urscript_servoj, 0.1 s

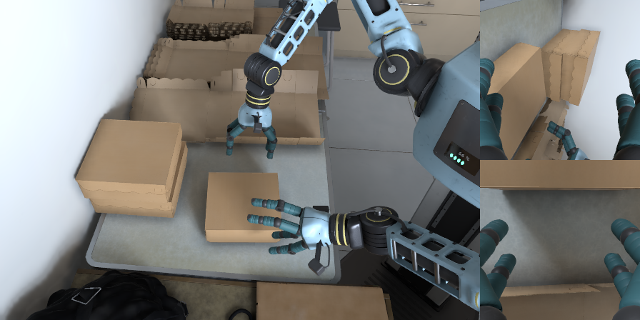R joints 31 130 -65 129 111 -37 37, 289 -465 91, 23 8 -97, 76 -64 12, 91, tips 19 -54 131, 19 53 131, -19 53 131, -19 -53 131. L joints 96 0 -117 101 0 -40 -65, 449 -230 152, 53 -77 -35, 28 -23 93, 112, tips 19 66 131, 19 -66 131, -19 -66 131, -19 66 131. Torso joints 570. Camera 775 64 842, -44 -51 -74, -76 65 1
servoj([0.5426, 2.2651, -1.1428, 2.2533, 1.9290, -0.6411, 0.6392]) # right
rq_move(48) # right
set_thumb([0.019, -0.054, 0.131]) # right
set_index([0.019, 0.053, 0.131]) # right
set_middle([-0.019, 0.053, 0.131]) # right
set_ring([-0.019, -0.053, 0.131]) # right
servoj([1.6709, 0.0004, -2.0483, 1.7558, 0.0046, -0.7020, -1.1376]) # left
rq_move(0) # left
set_thumb([0.019, 0.066, 0.131]) # left
set_index([0.019, -0.066, 0.131]) # left
set_middle([-0.019, -0.066, 0.131]) # left
set_ring([-0.019, 0.066, 0.131]) # left
set_torso([0.570])

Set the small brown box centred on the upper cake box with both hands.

servoj([0.5412, 2.2619, -1.1465, 2.2515, 1.9294, -0.6377, 0.6419]) # right
rq_move(47) # right
set_thumb([0.019, -0.054, 0.130]) # right
set_index([0.019, 0.054, 0.131]) # right
set_middle([-0.019, 0.054, 0.131]) # right
set_ring([-0.019, -0.054, 0.131]) # right
servoj([1.6760, -0.0112, -2.0575, 1.7534, 0.0329, -0.7197, -1.1437]) # left
